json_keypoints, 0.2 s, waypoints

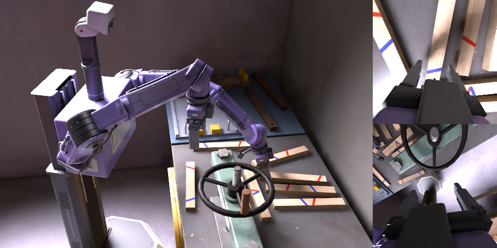R 471 -187 460, 0 0 -100, 0 -100 0, 94. L 704 175 38, 33 3 -94, 9 -100 0, 64. Base. Camera 667 -1169 1197, -19 80 -57, 98 22 -1
{"right": {"points": [470.6, -187.3, 579.9, 470.6, -130.3, 459.9, 470.6, -244.3, 459.9]}, "left": {"points": [664.7, 170.9, 151.4, 708.4, 133.1, 38.2, 700.5, 216.8, 38.4]}, "base": [0.0, 0.0, 0.000]}

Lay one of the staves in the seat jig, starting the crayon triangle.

{"right": {"points": [470.1, -187.5, 580.0, 470.1, -130.5, 460.1, 470.0, -244.5, 460.0]}, "left": {"points": [666.0, 170.6, 135.0, 710.4, 132.8, 22.0, 702.5, 216.4, 22.2]}}
